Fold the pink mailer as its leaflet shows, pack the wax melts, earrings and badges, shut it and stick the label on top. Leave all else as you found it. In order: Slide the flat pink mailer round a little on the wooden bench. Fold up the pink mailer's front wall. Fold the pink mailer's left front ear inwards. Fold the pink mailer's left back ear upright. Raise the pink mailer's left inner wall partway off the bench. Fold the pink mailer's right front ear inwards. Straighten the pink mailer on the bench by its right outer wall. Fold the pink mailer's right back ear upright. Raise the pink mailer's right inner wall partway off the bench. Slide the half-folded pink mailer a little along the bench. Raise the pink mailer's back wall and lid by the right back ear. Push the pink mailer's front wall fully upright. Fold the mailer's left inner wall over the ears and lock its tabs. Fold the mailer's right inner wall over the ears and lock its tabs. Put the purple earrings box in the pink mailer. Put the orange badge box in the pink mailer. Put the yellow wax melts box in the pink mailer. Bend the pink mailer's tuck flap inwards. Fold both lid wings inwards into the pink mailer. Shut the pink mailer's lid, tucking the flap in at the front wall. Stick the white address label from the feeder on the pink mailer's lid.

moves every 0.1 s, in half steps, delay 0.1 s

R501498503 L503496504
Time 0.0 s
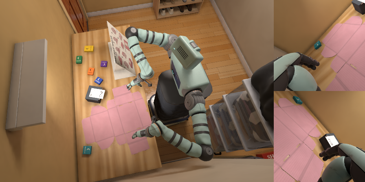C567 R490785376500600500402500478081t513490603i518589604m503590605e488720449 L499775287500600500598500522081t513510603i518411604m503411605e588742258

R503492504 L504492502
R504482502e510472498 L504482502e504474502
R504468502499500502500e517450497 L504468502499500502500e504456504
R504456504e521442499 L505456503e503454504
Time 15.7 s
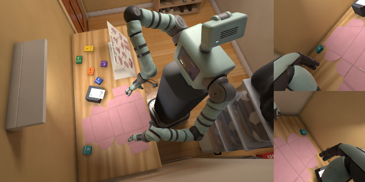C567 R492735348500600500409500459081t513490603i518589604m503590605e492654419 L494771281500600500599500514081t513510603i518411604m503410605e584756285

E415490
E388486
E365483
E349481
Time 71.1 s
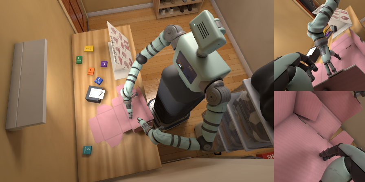C567 R480820338499600498509498400081t514494602i518589604m503590605e504764427 L501789309482597518568526431029t513489591i513432591m505464562e594757271

L476496546497488497500
L488498518498490498500t501500500
L508498473500492498500
L521498441500492500500
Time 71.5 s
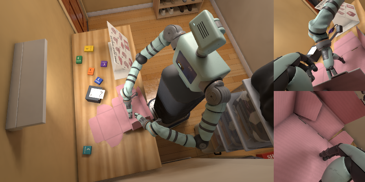C567 R480820338500600498509498400081t514494602i518589604m503590605e504764427 L498788314483597515574523437029t512489591i513432591m505464562e591758272

R502520502 L525500432502492502500
Rt502501500 L526502428502494500500
L530508421500496500500e544490487
L529502424
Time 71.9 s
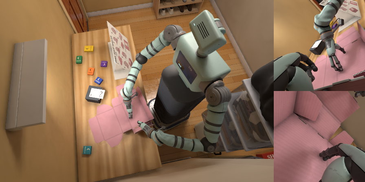C567 R480820338499600498509498400081t514494602i518589604m503590605e504764427 L504789298481597515577524441029t513489591i513432591m505464562e601755268

L521482441
L512474466
L503486486
R500522502
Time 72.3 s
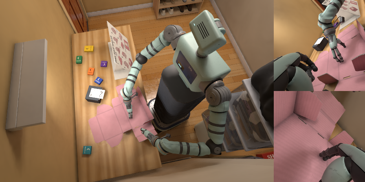C567 R480820338499600498509498400081t513494602i518589604m503590605e504765427 L508785289481597515577524441029t513489591i513432591m505464562e605751265

hold
Rt503501501
Rm499500502
L497500497
hold
Rt503501500 L497500497
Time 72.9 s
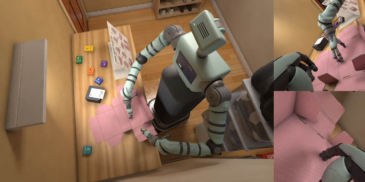C567 R480820338499600497509497400081t514493603i518589604m503589605e504765427 L508785289481597515577524441029t513489591i513432591m505464562e605751265

hold
Rm499502501
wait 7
Rm499502500
hold
hold
hold
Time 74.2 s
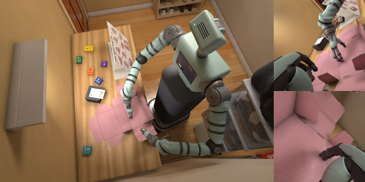C567 R480820338499600498509498400081t514493602i518589604m504590605e504764427 L508785289481597515577524441029t513489591i513432591m505464562e604751265

R501522504
hold
hold
hold
Rm499501502
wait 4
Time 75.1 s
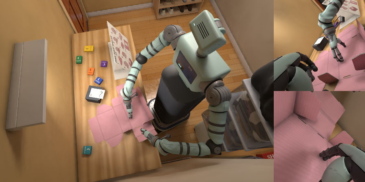C567 R480820338499600498509498400081t514494603i518589604m503590605e504765427 L508785289481597515577524441029t513489591i513432592m505464562e604751265

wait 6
Rm499500501
hold
hold
hold
hold
hold
Lt500500501i500499502
Lt501503506i500495508m500499510
Lt503510512i502487513m499492527
Lt501517511i503484510m498468539
Lt499517506i504488505m499450531
Lt500512501i503495501m500456515
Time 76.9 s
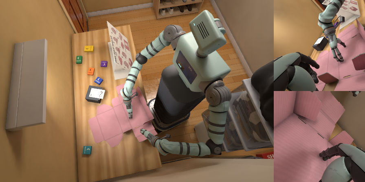C567 R480820338499600498509498400081t514494603i518589604m503590605e504765427 L508785289481597515577524441068t514505604i516414605m503436603e604751265

Lt498505500i502497500m500478502
Lm500491499
Lt499500500
hold
hold
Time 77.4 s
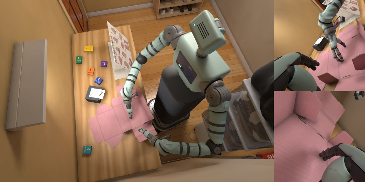C567 R480820338499600498509498400081t514494603i518589604m503590605e504765427 L508785289481597515577524441081t513510603i518412605m503411605e604751265

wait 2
R505478503500516502500t500511503i500496501m500495501
R509436504497530503500t499511502i500490501m500490500
R511404505492536507500i500488500m500488499
R517400516490536508500i500488500m500489500e511510535 L499494512498502500500
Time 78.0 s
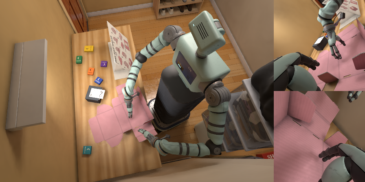C567 R480811338497600496494496400067t514503605i518581606m503583605e504765434 L507786288481597515577524441081t513510603i518412605m503411605e605751265

R525416542490534506500t499504500i500495500m500489500e524520548 L478494553493506494500
R530440570490534506500t500504500i500494500m500495500 L453496594490510490500
R530466588490536506500m500495500 L441498612488512487500
R532484595490536506500t501512500i500492500m500497500 L441500612488512487500
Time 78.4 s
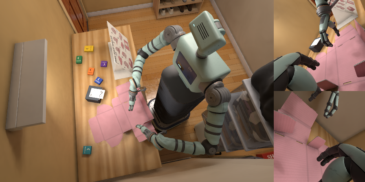C567 R486796348490599490468487406052t513507605i518572605m503572605e512771448 L500786302487599511575517436081t513510603i518412605m503411605e590752267

R536490598492534508500t500501500i500499500m500498500 L446520607487512487500e400512546
R538492596492534508500 L452544598488512487500e409522560
R543498593492534507500 L464570580492510492500
R550508589492536507500 L476592562493508494500
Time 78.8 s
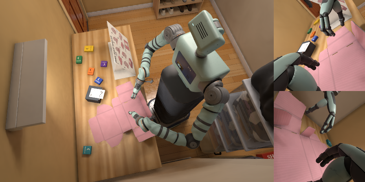C567 R493794369481597487446478419047t513510605i518569605m503570605e532777466 L489793324498600503569503428081t513510603i518412605m503411605e570756279

R558520582492536508500 L487608540
R563532575492536508500 L496610520
R567540570490534506500 L501576506
R562536563492532507500 L504536499
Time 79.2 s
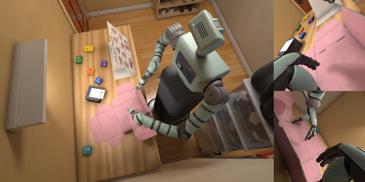C567 R505799387473595486427470438048t513509605i518570605m503570605e562775478 L486816332501600500567500426081t513510603i518412605m503411605e567763290

R541522538497520505500 L505514497
hold
R500500502
R498498502
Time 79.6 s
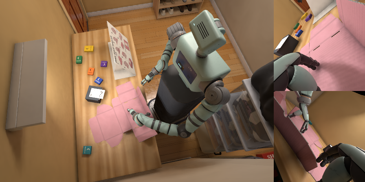C567 R512803394468594486421466448048t513509605i518570605m503570605e573772480 L486819332500600500567500426081t513510603i518412605m503411605e568764290

hold
hold
L504494501
L506494501
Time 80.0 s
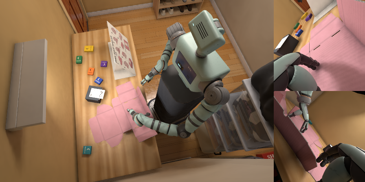C567 R512803394468594487421466448048t513509605i518570605m503570605e573772480 L486819332500600500568500426081t513510603i518412605m503411605e568764290

hold
hold
hold
L502500500
L502504500
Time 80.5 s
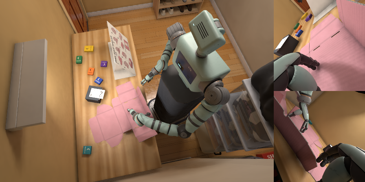C567 R512803394468594487421466448048t513509605i518570605m503570605e573772480 L486819332500600500568500426081t513510603i518412605m503411605e568764290

L502508500
L502510500
L502512498
L502516498
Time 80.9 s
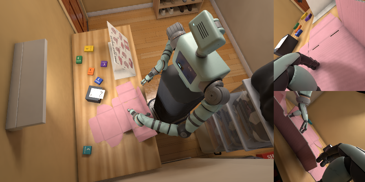C567 R512803394468594487422466448048t513509605i518570605m503570605e573772480 L486820332499600501568501426081t513510603i518412605m503411605e569765291

L502516500
hold
Lm500500502
hold
hold
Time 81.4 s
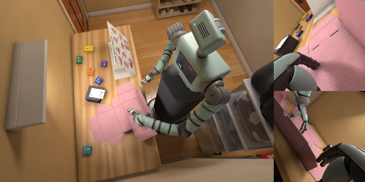C567 R512803394468594487422466448048t513509605i518570605m503570605e573772480 L486820332498600501568502426081t513511603i518412605m503411604e569765291

R491514494 L500518498
R486530491e485506493 L500520498
R483536492e485506495 L500522500m500499502
R485536495e489506494
